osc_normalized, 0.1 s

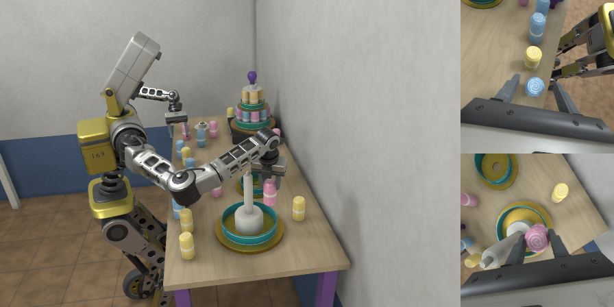R 465 -434 1014, 16 20 -97, 77 -64 -1, 44. L 313 268 929, -10 -63 -77, -99 16 0, 68. Base. Camera -13 -1344 1707, 30 82 -48, 93 -37 -5

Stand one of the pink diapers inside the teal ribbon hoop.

[0.001, -0.003, -0.016, 0.000, 0.000, 0.000, 0.25, 0.000, 0.000, 0.000, 0.000, 0.000, 0.000, -0.24, 0.000, 0.000, 0.000]
